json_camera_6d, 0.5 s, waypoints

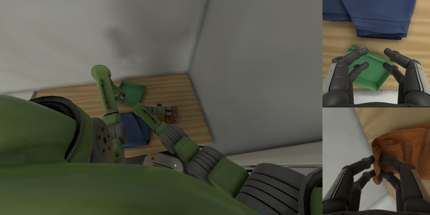R 92 38 793, 89 9 44, -45 18 88, 3, tips 18 -7 146, 18 13 144, -18 12 145, -18 -6 147. L -295 -44 744, -1 48 88, -99 14 -8, 32, tips 18 24 147, 18 -24 146, -18 -24 146, -18 24 146. Base. Camera 789, 0 -48 -88
{"right": {"position": [0.092, 0.038, 0.793], "rotation": [-0.003, 0.980, -0.201, -0.449, 0.178, 0.876], "gripper": 0.003, "thumb": [0.018, -0.007, 0.146], "index": [0.018, 0.013, 0.144], "middle": [-0.018, 0.012, 0.145], "ring": [-0.018, -0.006, 0.147]}, "left": {"position": [-0.295, -0.044, 0.744], "rotation": [0.163, 0.864, -0.476, -0.987, 0.140, -0.084], "gripper": 0.032, "thumb": [0.018, 0.024, 0.147], "index": [0.018, -0.024, 0.146], "middle": [-0.018, -0.024, 0.146], "ring": [-0.018, 0.024, 0.146]}, "base": [0.000, 0.000, 0.000]}

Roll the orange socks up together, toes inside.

{"right": {"position": [0.138, 0.036, 0.791], "rotation": [-0.008, 0.980, -0.200, -0.400, 0.180, 0.899], "gripper": 0.000, "thumb": [0.019, 0.020, 0.129], "index": [0.018, -0.022, 0.124], "middle": [-0.018, -0.024, 0.123], "ring": [-0.018, 0.032, 0.118]}, "left": {"position": [-0.295, -0.044, 0.744], "rotation": [0.163, 0.865, -0.475, -0.987, 0.139, -0.085], "gripper": 0.032, "thumb": [0.018, 0.024, 0.147], "index": [0.018, -0.025, 0.146], "middle": [-0.018, -0.025, 0.146], "ring": [-0.018, 0.024, 0.146]}, "base": [0.000, 0.000, 0.000]}
